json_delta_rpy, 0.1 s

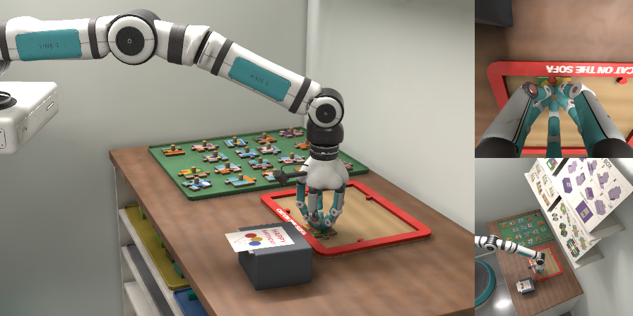R 793 -73 790, 0 0 -100, 49 87 0, 5, tips 0 -12 146, 13 -3 146, 6 8 146, -5 7 146, -9 -3 146. Base. Camera 668 -1417 1423, -4 94 -34, 100 4 0

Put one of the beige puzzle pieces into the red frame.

{"arm": {"grip": 0.02, "thumb": {"thumb_x": 0.0, "thumb_y": -2.3, "thumb_z": 1.7}, "index": {"index_x": 3.0, "index_y": -1.1, "index_z": 3.4}, "middle": {"middle_x": 1.8, "middle_y": 2.6, "middle_z": 3.2}, "ring": {"ring_x": -1.8, "ring_y": 2.7, "ring_z": 3.4}, "little": {"little_x": -3.7, "little_y": -0.7, "little_z": 3.5}}}
